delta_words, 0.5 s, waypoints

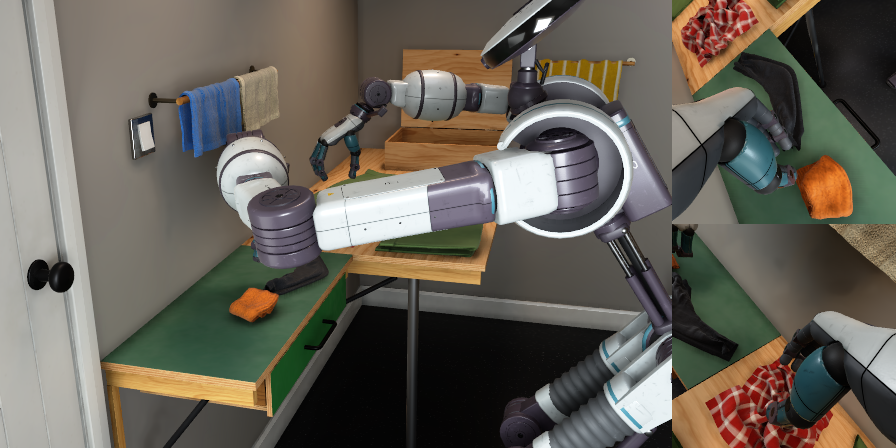R -3 510 2045, 1 100 0, -99 1 -16, 60, tips 21 17 153, 30 98 154, 6 98 154. L -181 594 1614, -15 90 -40, -32 -43 -85, 25, tips 21 -35 154, 30 -80 154, 6 -81 154. Base. Camera 1491, -1 31 95, 100 2 0

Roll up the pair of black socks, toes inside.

R left 1 close 1t500500500i500500500m500500500 L up 4 tipaway 10 cw 2 tipright 4 open 1t500500500i500501500m500500500 B500500500
